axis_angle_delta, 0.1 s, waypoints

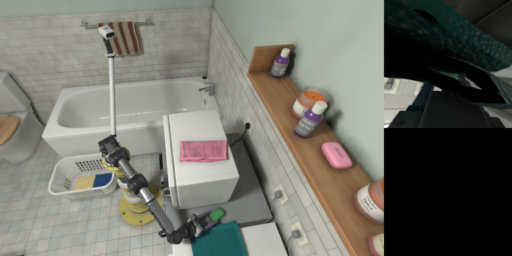R 576 -393 876, 80 42 -42, -52 84 -15, 48. Camera 446 -668 1953, 4 64 -77, 100 -6 1

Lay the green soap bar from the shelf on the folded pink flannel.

position: -2.4 -0.2 0.0; rotation: -0.25 0.92 0.30 1.7; gripper: 4.6
